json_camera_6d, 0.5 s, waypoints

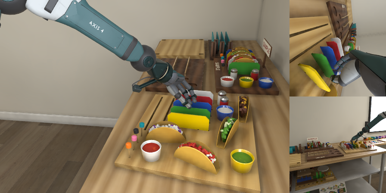R 150 21 811, 58 81 10, 41 -39 83, 21, tips 15 29 124, 21 65 125, 4 65 125. Base. Camera 495, -6 -88 -46
{"arm": {"position": [0.150, 0.021, 0.811], "rotation": [-0.707, 0.438, 0.556, 0.406, -0.392, 0.826], "gripper": 0.021, "thumb": [0.015, 0.029, 0.124], "index": [0.021, 0.065, 0.125], "middle": [0.004, 0.065, 0.125]}, "base": [0.000, 0.000, 0.000]}

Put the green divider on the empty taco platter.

{"arm": {"position": [0.152, 0.050, 0.827], "rotation": [-0.707, 0.437, 0.556, 0.406, -0.392, 0.825], "gripper": 0.021, "thumb": [0.015, 0.028, 0.124], "index": [0.021, 0.065, 0.125], "middle": [0.004, 0.065, 0.125]}, "base": [0.000, 0.000, -0.001]}
